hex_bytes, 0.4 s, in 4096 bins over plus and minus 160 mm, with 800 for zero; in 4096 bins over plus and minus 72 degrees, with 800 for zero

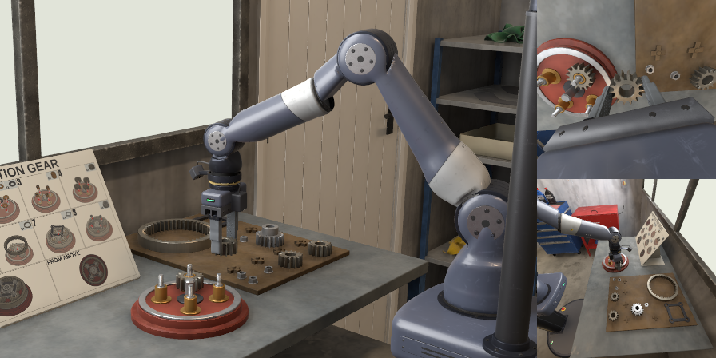R -79 568 1670, 0 100 0, 44 -1 90, 54. Base. Camera 673, 1 25 97, 100 -2 0

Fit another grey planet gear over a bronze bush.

62B3E571480080A7F399E800800800
